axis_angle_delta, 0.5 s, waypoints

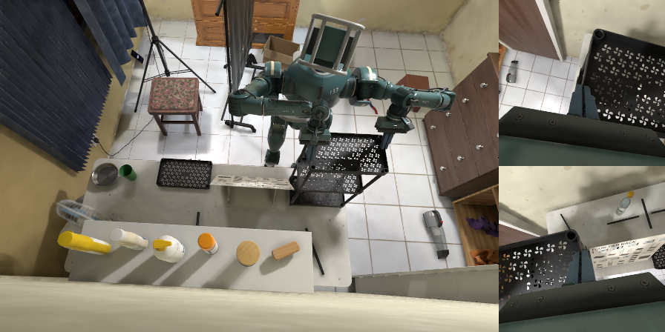R 444 -50 564, 49 1 -87, 1 -100 0, 2. L 372 257 564, 50 1 -86, 1 -100 -1, 2. Base. Camera 928 -286 1582, -39 0 -92, -6 100 2

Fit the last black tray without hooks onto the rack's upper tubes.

right position: 0.0 0.0 0.0; rotation: 0.74 0.66 0.11 0.1; gripper: 2.2
left position: 0.0 0.0 0.0; gripper: 2.2
base: 0.0 0.0 0.0
